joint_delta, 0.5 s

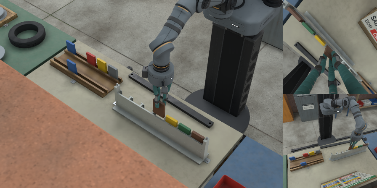R joints -17 13 54 65 -19 71 74, 686 83 983, 1 0 -100, 100 1 1, 19. Torso joints 843. Base. Camera 1602 787 2254, -52 -45 -73, -65 76 -2

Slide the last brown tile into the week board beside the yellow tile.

R496505507512508476507494
